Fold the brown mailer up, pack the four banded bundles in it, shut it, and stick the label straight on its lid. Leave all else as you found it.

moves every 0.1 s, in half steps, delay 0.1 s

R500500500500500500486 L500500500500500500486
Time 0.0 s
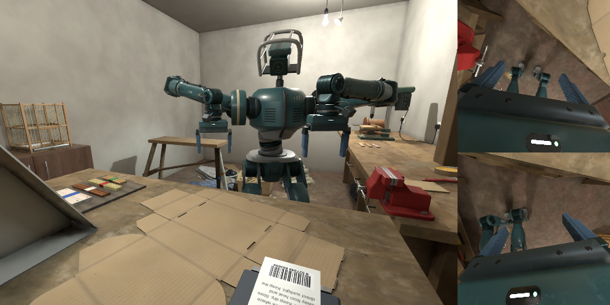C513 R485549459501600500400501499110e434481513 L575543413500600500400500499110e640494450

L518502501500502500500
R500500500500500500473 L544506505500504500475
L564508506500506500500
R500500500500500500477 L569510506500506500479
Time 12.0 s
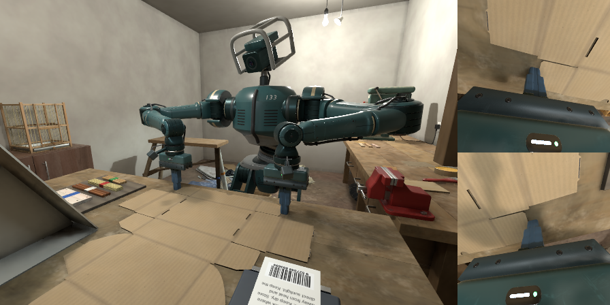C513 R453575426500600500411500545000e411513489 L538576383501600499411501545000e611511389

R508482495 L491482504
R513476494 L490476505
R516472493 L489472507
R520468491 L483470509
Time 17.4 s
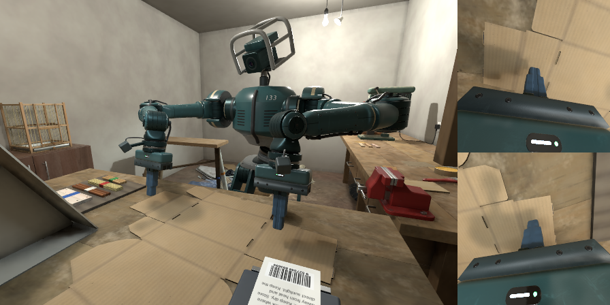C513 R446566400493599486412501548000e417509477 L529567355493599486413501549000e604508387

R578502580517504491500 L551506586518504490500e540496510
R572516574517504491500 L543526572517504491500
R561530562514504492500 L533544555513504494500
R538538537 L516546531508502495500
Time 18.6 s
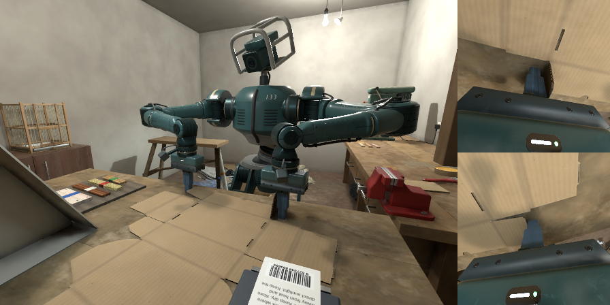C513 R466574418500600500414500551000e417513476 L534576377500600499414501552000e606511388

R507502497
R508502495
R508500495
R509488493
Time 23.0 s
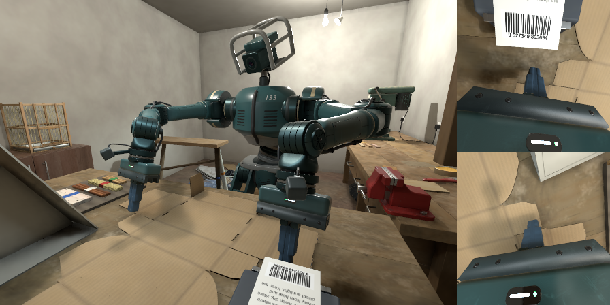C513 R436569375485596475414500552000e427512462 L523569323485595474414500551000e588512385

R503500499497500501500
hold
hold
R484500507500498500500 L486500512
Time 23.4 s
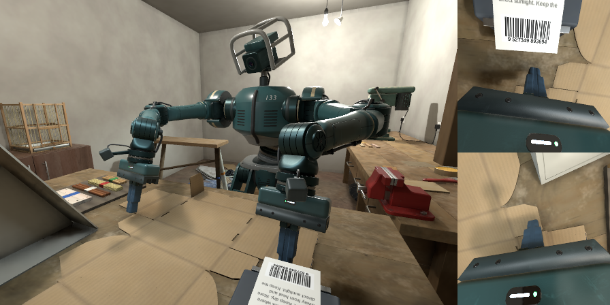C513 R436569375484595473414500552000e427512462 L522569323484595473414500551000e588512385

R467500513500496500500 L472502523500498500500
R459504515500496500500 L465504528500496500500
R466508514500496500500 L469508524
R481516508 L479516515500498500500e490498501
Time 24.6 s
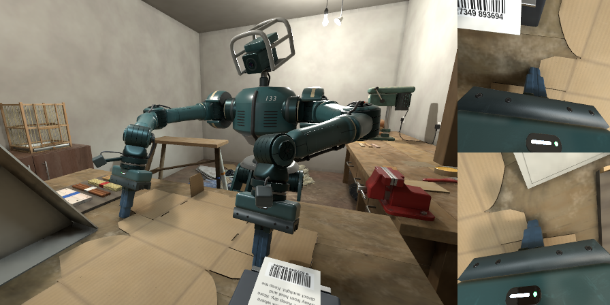C513 R430574377484595473413500549000e425514465 L513575330485595473413501549000e583514386

R513500494 L495496501
R513494494 L493490503
R511486493 L491482504
R512476491 L489476507
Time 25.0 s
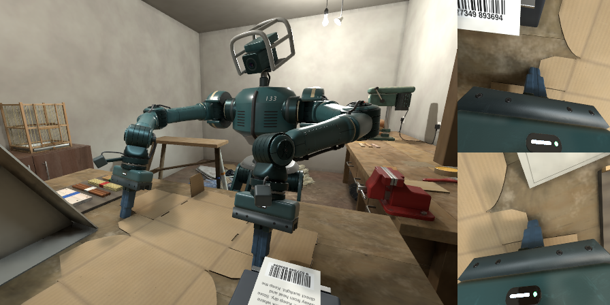C513 R431573376484595474413499550000e425514465 L513574330486595472413501549000e583513386

R515472490 L486472508
R521468489 L482468510
R523466488 L478466513
R531466484 L472466516
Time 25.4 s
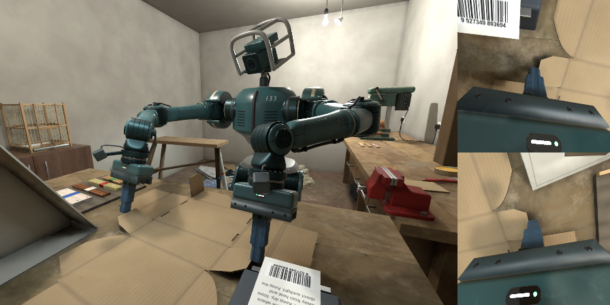C513 R432567375484595474413499550000e426511464 L511568331486595472413502549000e582510385

R536468479 L465470519
R543472475 L458474524
R550482472 L454484526
R553504469497500493500 L448502529504502505500
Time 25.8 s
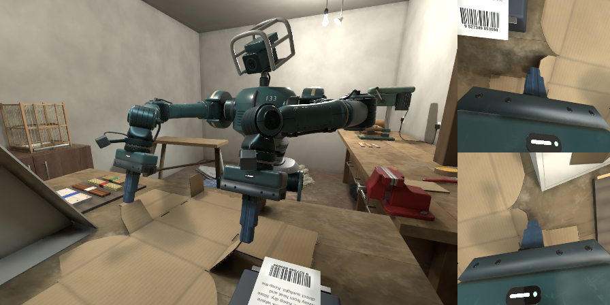C513 R438560372484595473413499549000e430508459 L505561334485595472413501549000e577507386

R551512470495500490500 L449512527507500509500
R551520473493500489500 L450520528507500511500
R550526472493500489500 L450524528506500513500
R543534475495500490500 L457534525505500510500
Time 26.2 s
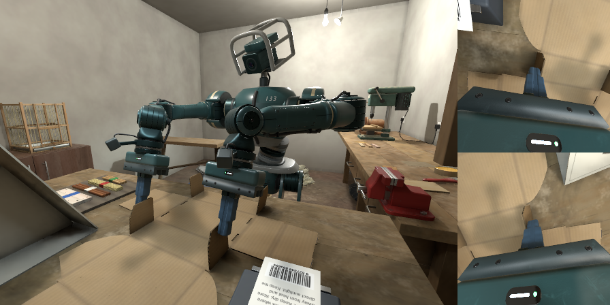C513 R449563366490595470413507549000e435511455 L495563340480595476413494549000e572510387

R537538478496500491500 L463540522505500508500
R524534487 L477536512
R513526494 L488528504501500503500
R505520499 L495524501
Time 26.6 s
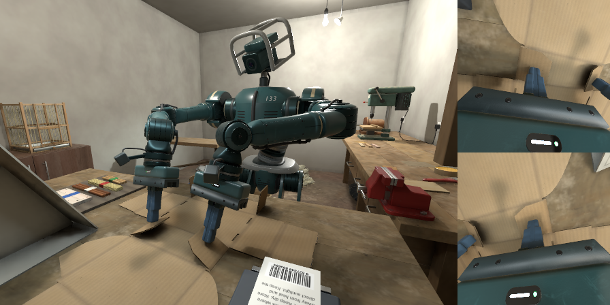C513 R455570362495595468414512549000e438515453 L488570344476595478413489549000e569514388

R504518498 L496524502
R501514498 L499516502
hold
hold
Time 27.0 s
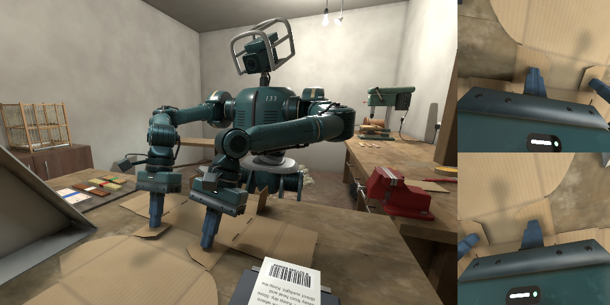C513 R456572362495594467414512549000e438516452 L488573344475594478413488549000e569515388

R499504502 L503508499
R486484508501500503500 L514486492500500496500
R470460515503500507500 L528462484497500493500
R459444522505500508500 L539442477495500492500
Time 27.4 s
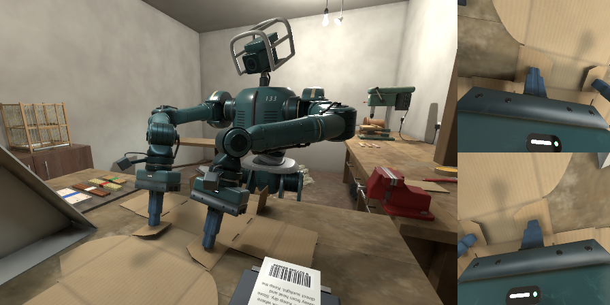C513 R453568364493595468413510549000e436514454 L490570342477595477413490549000e570513387

R455444524507500509500 L544440477495500490500
R454450526507500511500 L547446472496500488500
R456452530507500511514 L546452474495498490514
R487458537506500506507 L532468482499486495509
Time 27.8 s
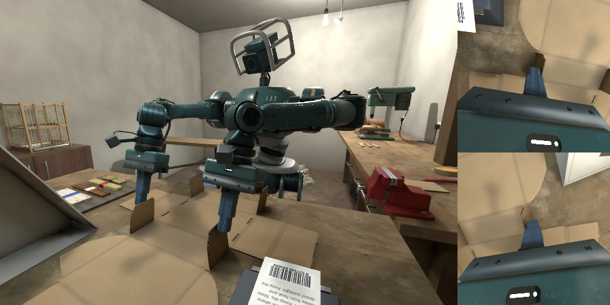C513 R444557369486595473413502549000e432507457 L500558337484595474413498549002e575506386

R518466544507500500513 L511482493503472502514
R539482540507500497500 L500490500508464507500
R544494531504500498518 L497490501507462509512
R544502524504500498500 L500492500508464507500
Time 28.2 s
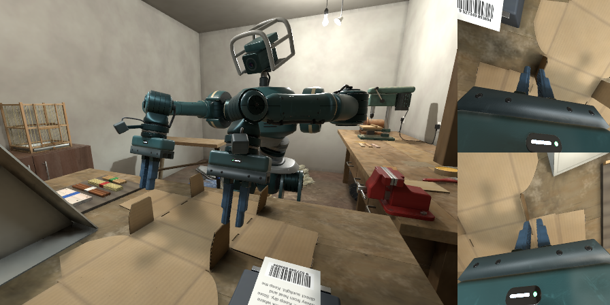C513 R450553377487596476413500549022e429504460 L501555336486596474404494527024e574504386

R543504521504500498511 L500492500508464507508
R542506520 L500492500507464509500
R540508519501500498510 L500492500507462509508
R536510517 L500492500509462508500
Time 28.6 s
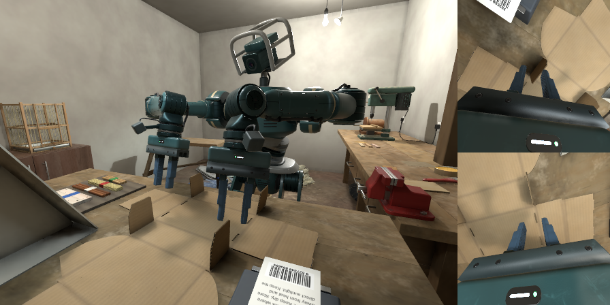C513 R459554382488597477413500549042e429504460 L501553336488596475401488501040e573504387

R536510514503500499510 L497492501509464508508
R535512512 L496494502508464507500
R534512509500500500511 L497496501506464506509
R530514509500500500500 L495496501506464506500
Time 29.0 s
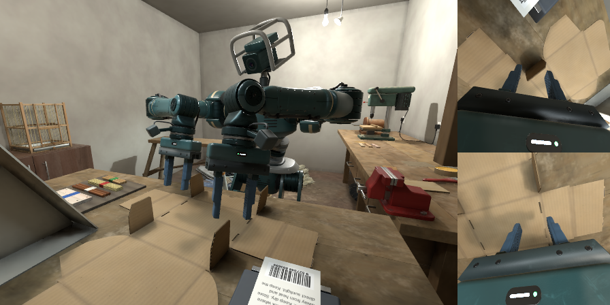C513 R465556384488597479413500549056e430505459 L501552337489597478404484477052e571503387

R529514506501500498511 L495496501508464507508
R527516505 L493498503508464507500
R526516504500500500510 L495500501508462507509
R525516501 L492502505506462506500
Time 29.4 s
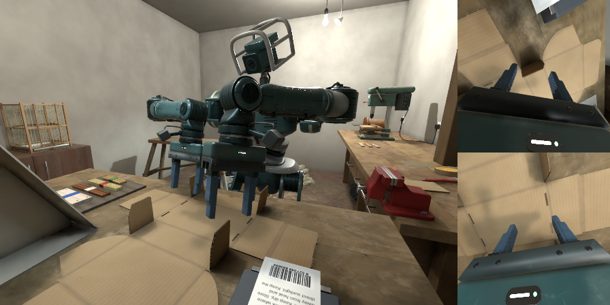C513 R471559385488597479413500549080e432507457 L499552337490598480416481449073e568503388

R523516500500500500510 L492502505506462506509
R522518499 L491504504506464506500
R522518499500500500511 L491508504507464504509
R522518499 L490514505507464504500
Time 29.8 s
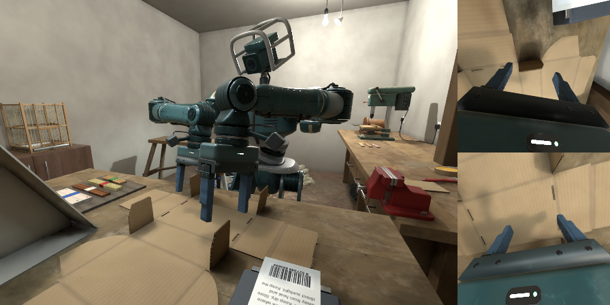C513 R476563385488597479413500549099e434508455 L498552338491598482434481428091e565504389

R522518499500500500511 L490524505507464504503
R522520499 L492552502506472506500
R522518499 L495574501502482504500
L500558500502492501500
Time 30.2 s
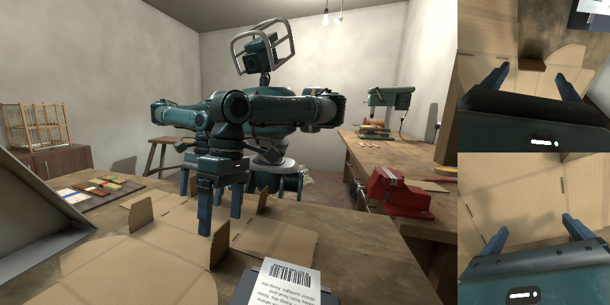C513 R481567385488597479413500549110e437510453 L496562339492598484451482415094e563509389

R504504500 L500522500
hold
R500500500
L500500500
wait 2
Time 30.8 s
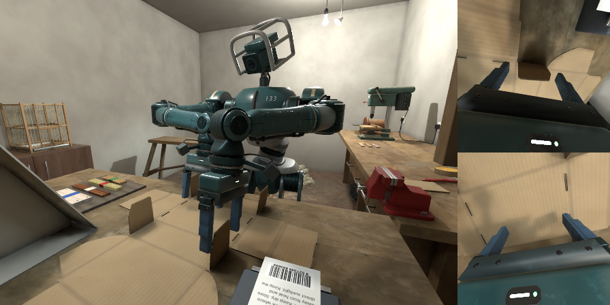C513 R481567385488597479413500549110e437510453 L496565339492599485451483414094e562510389

R498498499
hold
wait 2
R502518501 L498510499500500500495
R503536502 L497520498500500500490
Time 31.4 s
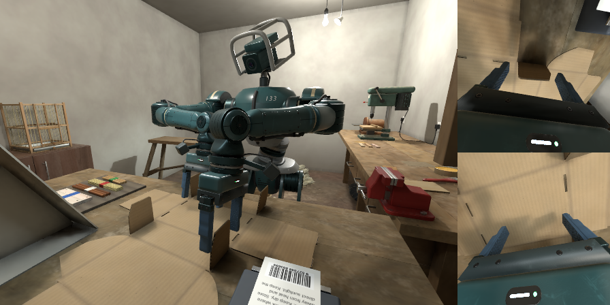C513 R481567385488597479413500549110e437511453 L496565339492598485451483414094e562510389

R502548504 L497528498
R502542504 L498524499
R503526502 L503516507
L510506515
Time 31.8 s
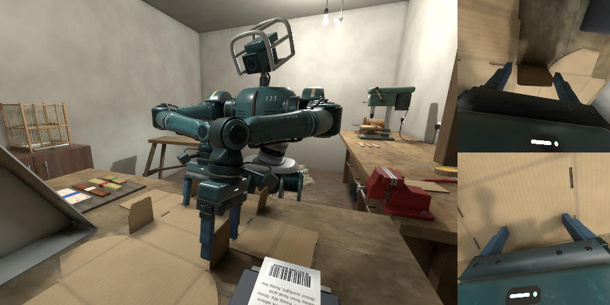C513 R481573385488597478413501549110e437514453 L495570339492598485451483414084e562512390

R501524503 L513492517
L511482521504500498500
L510478522507500497500
L512476523507500497500
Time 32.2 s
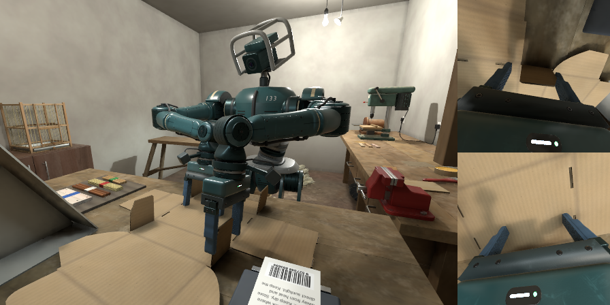C513 R482573385489597478413501548110e437514453 L497567342492598484451482414085e567511388

L513478524508500495500
L514480527510500495500
L514482527513500494500
L518486529514500492500
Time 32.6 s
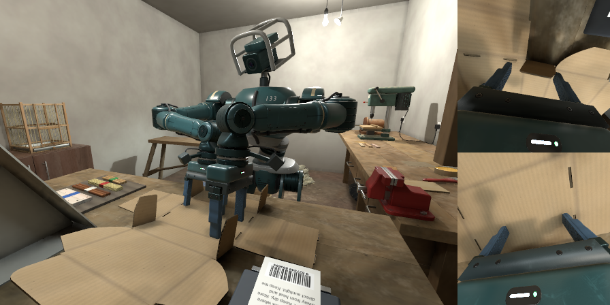C513 R482573386489597478412501548110e437514453 L500561346494599487451486414085e570508387

L518490532514500492500
L517492534514500492500
L519496535517500491500
L519500535521500489500
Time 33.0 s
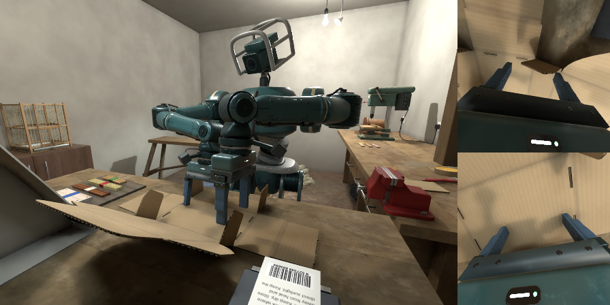C513 R482573386489597478412501548110e437514453 L503557351497600494451493413085e572506387

L519504535522500487500
L519508535522500487504
L522512534522500487500
L522518534523500488500
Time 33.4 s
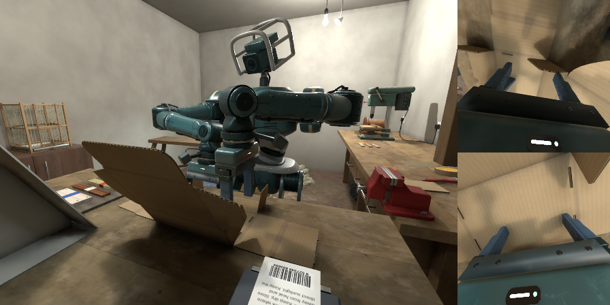C513 R482573386489597478412501548110e437514453 L506555358503600504451505413089e572505387

L520522533524500487500
R498522499502504501486 L519526530524500487500
R498510499 L514528520518500490500
R498496499504502500473 L507528509513500494505
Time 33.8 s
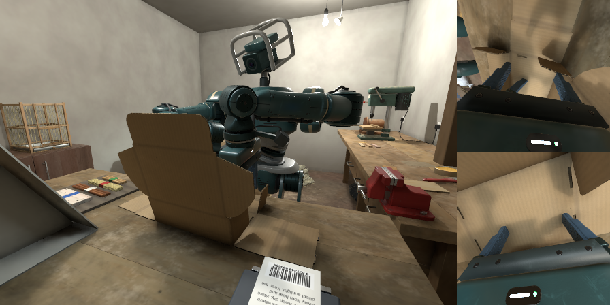C513 R482573386489597477412501548110e437514453 L509555363509599514451516414088e572506387

R496482500 L504526500
R498468496500502500479
R501466498
R506468501500500500481
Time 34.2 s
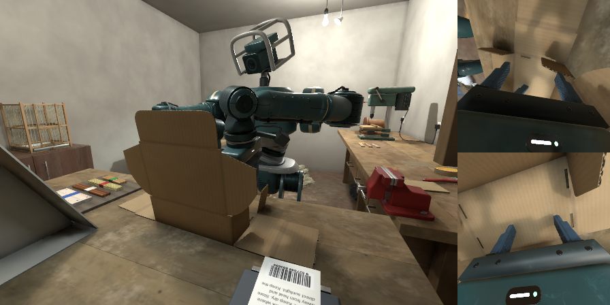C513 R482569386488597479413500549070e437511453 L510554364509598516451518415092e572506387

R515472509
R526474515503500499481 L503528502508500495503
R545478529 L503528502508500495503
R564484541504500498482 L503528499509500496503
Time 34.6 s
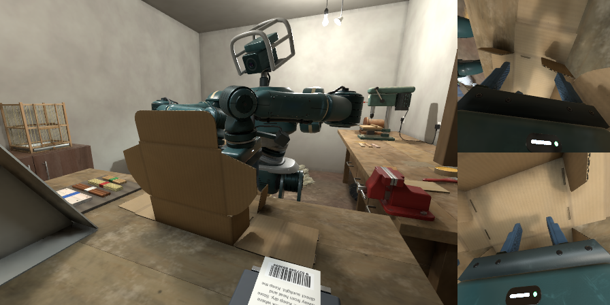C513 R486562389488597479413500549042e438508452 L510554364510598515451518414094e572506387

R575486550 L503528499509500496496
R580488550504500498482
R587494545507500497500
R594502538510500495487
